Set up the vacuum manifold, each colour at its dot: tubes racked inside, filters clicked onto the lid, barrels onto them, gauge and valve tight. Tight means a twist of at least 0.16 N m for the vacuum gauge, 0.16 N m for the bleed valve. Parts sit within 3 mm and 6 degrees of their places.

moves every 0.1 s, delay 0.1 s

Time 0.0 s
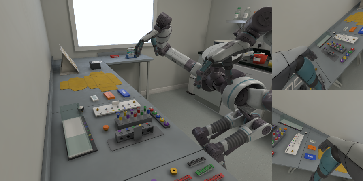C523 R520555543500600500401500483119t521486652i530630654m506630655e563562644 L581556404500600499598500517119t521514652i530370654m506370654e693563365

hold
R500498500 L500499500
R501494500e495502496 L501495500e503494501
R502489500e492502494 L502489500e505487502
R502485500e493497493 L502484501e506481502
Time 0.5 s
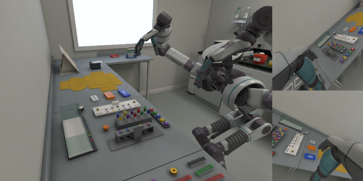C523 R520553543500600499401499483119t521486652i530630654m506630655e562562643 L581554404500600499598500517119t521514652i530370654m506370654e694562366

R501481500e495492494 L501481501e506477502
R501478500e496488493 L501477500500500501500e507472503
R501475500500500500500e497485493 L501474499e508469504
R500472500e498483492 L501473500e507467505
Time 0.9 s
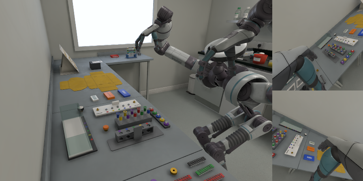C523 R521544543500600499401499483119t521486652i530630654m506630655e560559640 L582545404500600499599501517119t521514652i530370654m506370654e696552367

R500475500e499483494 L500476500e506470504
R500478500e500483495 L500478500e505472503
R500479500e500483496 L499479500e505473503
R500479500e500483496 L500478500e505473503
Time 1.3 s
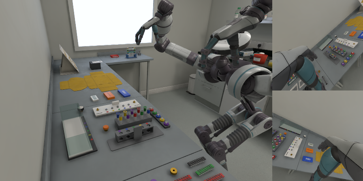C523 R521533544499600499401499483119t521486652i530630654m506630655e559551637 L582535404500600499599500517119t521514652i530370654m506370654e699539369

R500478500500500501500e500483496 L500478500e504474503
R500479500e501483496 L500480500e504476502
R500481499e501484497 L500481500e504477502
R499482500e501484497 L500481499e504477502
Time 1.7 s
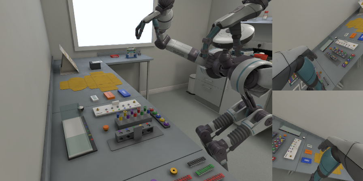C523 R521524544499600499401499483119t521486652i530630654m506630655e559544636 L582525404500600499599501517119t521514652i530370654m506370654e701527370

R499479500e500483496 L499479499e503476502
R500478500e500482495 L499478500e503474503
R500479500e500483496 L500479501e503475503
R500481500e500484496 L500481501e503477502
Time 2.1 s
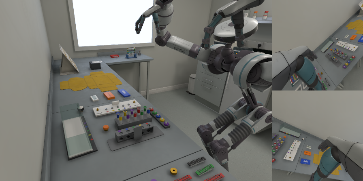C523 R521515543499600499401499483119t521486652i530630654m506630655e559537634 L582517404500600499599501517119t521514652i530370654m506370654e702517371

R499480500e500483496 L500480500e503477502
R499478499e501481496 L500479499e503476502
R500477500e501480497 L500477499e502475503
R500478500e502480498 L500477500e502475503
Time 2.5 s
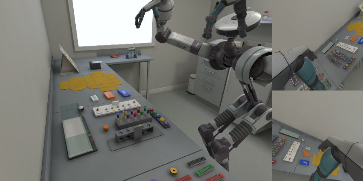C523 R521507543499600499401499483119t521486652i530630654m506630655e560530633 L582508404500600499599500517119t521514652i530370654m506370654e704506372

R500480500e502480499 L500479500e502477502
R500479500e502480498 L500479500e502476502
R499478500e502479498 L499478500e502475503
R499479500e502480498 L499479500e502475503
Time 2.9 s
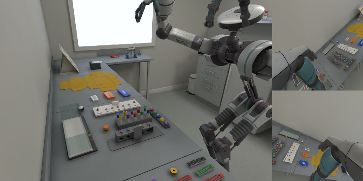C523 R521497543499600499401499483119t521486652i530630654m506630655e560521632 L582498404499600499599501517119t521514652i530370654m506370654e704496373

R500481500e502481498 L500481500e502477502
R500482500e502482499 L500482500e503478501
R500485499e503482500 L499485500e502479500
R499490499500500499500e502487501 L499489499e501483500
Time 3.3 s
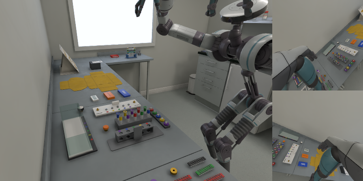C523 R521489544499600499401499483119t521486652i530630654m506630655e561513631 L582490404500600499599501517119t521514652i530370654m506370654e705486374

R498495500 L499494499e500490500
R498500500 L499499500500500499500e499496500
L499500500
hold
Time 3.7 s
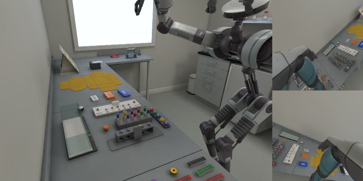C523 R520488543500600499401500483119t521486652i530630654m506630655e562510632 L581489404501600499599500517119t521514652i530370654m506370654e706481374

hold
hold
B501500500
B509499500
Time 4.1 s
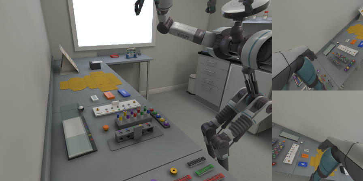C523 R520488543500600499401500483119t521486652i530630654m506630655e562510632 L581488404500600499599500517119t521514652i530370654m506370654e705481374

B521497500
B535495500
B547493499
B556492499
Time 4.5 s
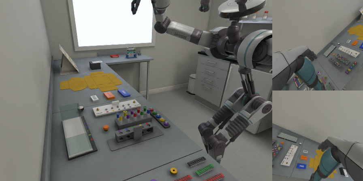C523 R512487543499600499401499483119t521486652i530630654m506630655e554509631 L573488404500600499599501517119t521514652i530370654m506370654e698481374

B561491499
B564491500
B563491500
B558492499
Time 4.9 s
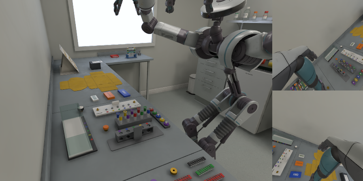C523 R483488543500600499401500483119t521486652i530630654m506630655e529510631 L544488403500600499599500517119t521514652i530370654m506370654e672481373

B551493499
B542494499
B531495500
B517497500
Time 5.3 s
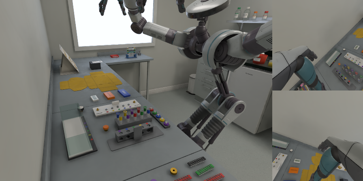C523 R461488542500600499401500484119t521486652i530630654m506630655e506509630 L521489403501600499599499517119t521514652i530370654m506370654e649481373

hold
hold
hold
hold
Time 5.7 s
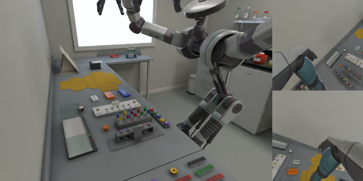C523 R460487542500600499401500483119t521486652i530630654m506630655e502509630 L521488403500600499599500517119t521514652i530370654m506370654e644481373

hold
hold
hold
hold
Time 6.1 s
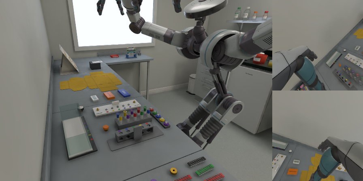C523 R459488542500600499401500484119t521486652i530630654m506630655e502510630 L520489403501600499599499517119t521514652i530370654m506370654e645481373

hold
hold
hold
Li499500500m500506500
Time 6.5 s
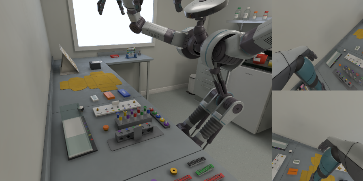C523 R460487542500600499401499483119t521486652i530630654m506630655e502509630 L521488403500600499599500517119t521514652i530370654m506370654e645481373

Li496500500m500535495
Li494500499m501565470
Li493500499m502563449
Lm503538447
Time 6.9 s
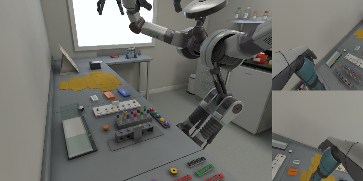C523 R460488542500600499401500484119t521486652i530630654m506630655e502509630 L520488403500600499599500517097t521514652i525371653m506422638e645481373

Lm502513467
hold
Lm500501496
hold
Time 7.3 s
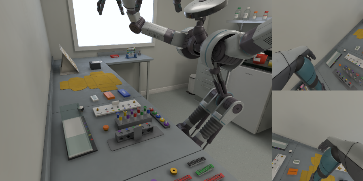C523 R460488542500600499401500484119t521486652i530630654m506630655e502509630 L520488403500600499599500517085t521514652i522370653m508446594e645481373

hold
Ri501500500
Ri502500500m501500500
Ri503500500m502500500
Rm503500500
hold
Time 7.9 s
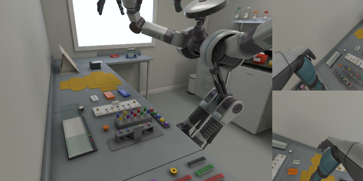C523 R460487542500600499401500484119t521486652i532629654m507630655e502509630 L520488403500600499599500517086t521514652i522370653m508446593e645481373

hold
Ri501500500
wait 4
R506513489500496500500t500501500i500496501m500499500e506497510 Lt500499500i500508502
R511527478500492500500t500504501i500492501m500495500e512490517 Lt500495501i500512502
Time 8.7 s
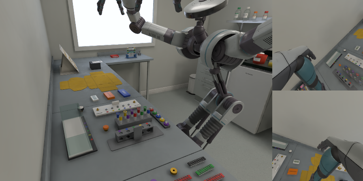C523 R460487542500600499401500484119t521486652i534629654m509630655e502509630 L520488403500600499599500517086t521514652i522370653m508446593e645481373

R514533474500490500500t500507501i500490501m500492500e513491519 Lt500492501i500514501
R515532474499490500500t500510501i500490500m500490500e506500511 Lt500490501i500512500
R514534474498490500500t500511501i500490500m500489500e499511504 Lt500490500i500510500
R513534473498490500500t500511500i500490500m500489500 Lt500490500i500510500
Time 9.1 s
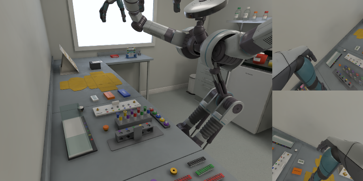C523 R465500532499600500404499471106t522494653i534618655m509623654e506507636 L521488403500600499599500517069t522506653i522386654m508446593e645481373

R513534473499490500500t500511500i500489500m500489500 Lt500489500i500511500
R514533473499490500500t500511500i500489500m500489500 Lt500489500i500506500
R514533474499490500500t500511500i500489500m500489500 Lt500489500i500506500
R514532474499490500500t500510500i500490500m500489500 Lt500489500i500504500
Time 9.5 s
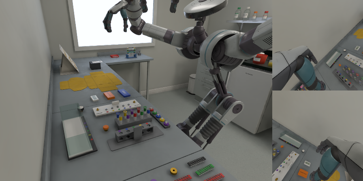C523 R471514521499600499410498457079t522507653i534605655m509609654e503514634 L520488403500600499599500517050t522493653i522398654m508446593e645481373

R514532474500490500500t500510500i500489500m500489500e493514493 Lt500492500i501511500m500500498
R514533474500490500500t500510500i500489500m500489500 Lt500501500i500501500m500500499
R514533474499491500500t500509500i500489500m500489500 Lt499500500i499500500
R513534474499491500500t500509500i500489500m500489500e490525487 Lt500496500i500501500
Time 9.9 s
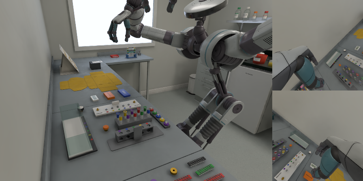C523 R477528510498600499417498444053t522520653i534591655m509595655e500520631 L520488403500600499599500517037t522483653i522406654m508446592e645481373

R513533474499490500500t500510500i500494500m500489500e490526484 Lt500497500i500499500m500500501
R514532473499490500500t500510500i500494500m500495500e491524485 Lt500498500i500499500
R514532474499490500500t500510500m500495500
R514533474499490500500t500504500m500496500
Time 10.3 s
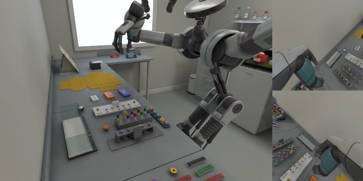C523 R483542499498600498425497433030t522531654i534581655m509582655e496530624 L520488403500600499599500517036t521481653i522404654m508446593e645481373

R514533474499490500500m500499500
R514532473499490500500t500506498i500496499m500497499
R514532474500490500500t500502500i500499500m500499500
R514533474500490500500
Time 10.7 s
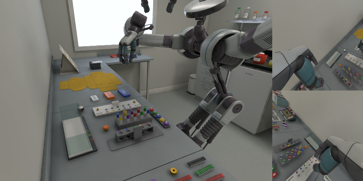C523 R488555487498600497436497423022t522536653i534578655m509580654e493539618 L520488403500600499599500517036t521481653i522403654m508446593e645481373

R513533474499491500500i500502500e495519483
R514533473499491500500e495518483
R514532474499490501500
R514531474499490501500
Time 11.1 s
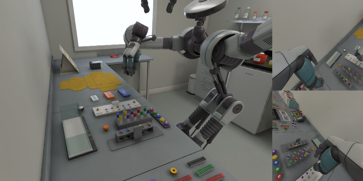C523 R494570476499600497447497415020t522537654i534578655m509578655e490547610 L520488403501600499599500517036t521481653i522403654m508446593e644481373

R513532474499490500500
R514533473499490500500
R514533474499490500500
R514533474499490500500e500518481
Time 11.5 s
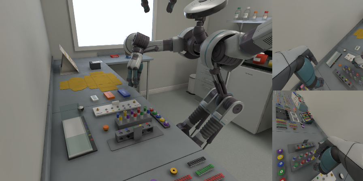C523 R500583465499600496461496408021t522537654i534578655m509578655e489557601 L520488403500600499599500517036t521481653i522403654m508446593e645481373

R514532474499491500500
R514532474499491501500
R514533474499490500500
R512530475499491500500
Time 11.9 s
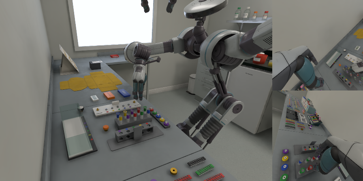C523 R506597453499600496474495404021t522537654i534578655m509578655e489565592 L520488403500600499599500517036t521481653i522403654m508446593e645481373

R508520485500494500500
hold
hold
R500499501
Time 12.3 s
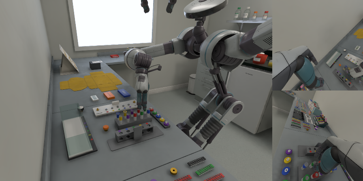C523 R509606446499600496483495402021t522537654i534578655m509578655e490570586 L520488403500600499599500517036t521481653i522403654m508446593e645481373

hold
hold
hold
hold
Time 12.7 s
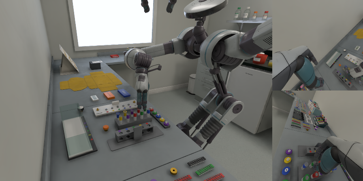C523 R510606447499600495483495402021t522537654i534578655m509578655e490570586 L520488403500600499599500517036t521481653i522403654m508446593e645481373

L500500500
hold
hold
R498510499
R497519498499501501500
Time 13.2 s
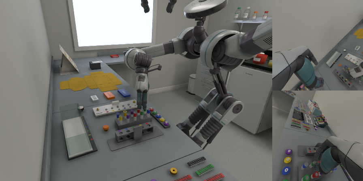C523 R509606447499600495483495402021t522537654i534578655m509578655e490570586 L520488403500600499599500517036t521481653i522403654m508446593e645481373

R498524499e504512503
R499520500
R499512500 L500500500
R500505500
